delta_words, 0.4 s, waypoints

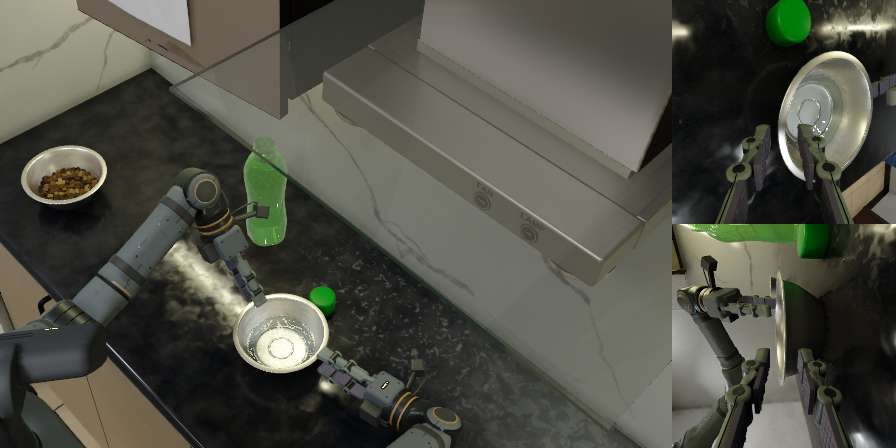R 45 1286 829, -78 11 62, 8 99 -7, 28. L -97 1271 968, 41 85 -33, 51 -52 -69, 28. Camera 2211, 3 74 67, 100 -4 0

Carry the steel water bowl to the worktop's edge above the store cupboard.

R left 12 down 2 away 10 tipaway 0 L right 9 down 20 near 7 tipaway 0 open 1
